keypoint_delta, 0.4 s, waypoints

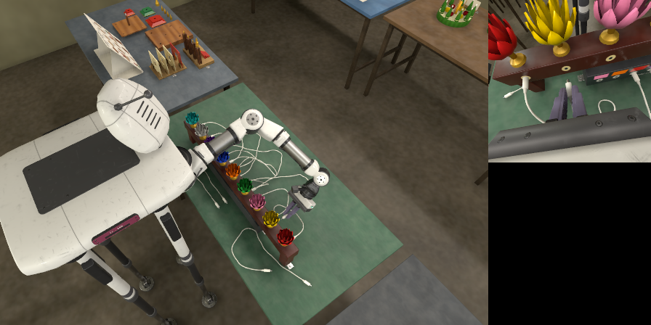R 160 1309 634, -59 71 -39, -56 0 83, 10. Base. Camera 2248, -2 82 57, 100 2 0

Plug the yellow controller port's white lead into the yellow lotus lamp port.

R494506496494501508505501491 B500500500
